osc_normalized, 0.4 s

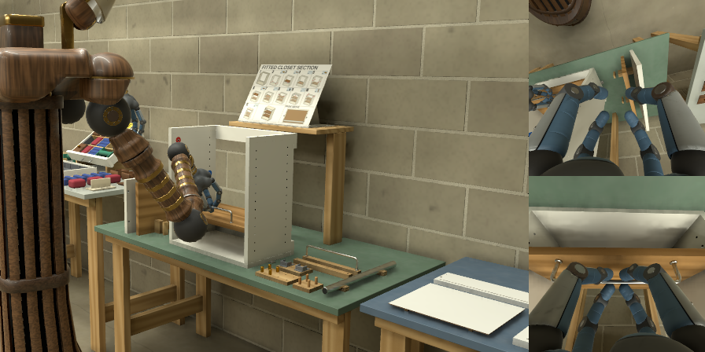R 618 168 202, 56 16 -81, 35 84 41, 23, tips 0 -23 176, 21 -1 176, 0 19 175, -19 0 176. L 423 551 459, 20 -1 -98, -69 71 -14, 50, tips 0 35 179, 35 0 179, 0 -35 179, -35 0 179. Base. Camera -459 -1976 726, 52 84 -16, 85 -52 2

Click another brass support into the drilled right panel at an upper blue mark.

[-0.005, -0.001, 0.007, 0.000, 0.000, 0.000, 0.65, 0.000, -0.030, 0.013, 0.027, 0.006, 0.016, 0.000, 0.033, 0.016, -0.032, -0.001, 0.016, 0.000, 0.000, 0.000, 0.000, 0.000, 0.000, 0.48, 0.000, 0.000, 0.000, 0.000, 0.000, 0.000, 0.000, 0.000, 0.000, 0.000, 0.000, 0.000, 0.000, 0.000, 0.000]
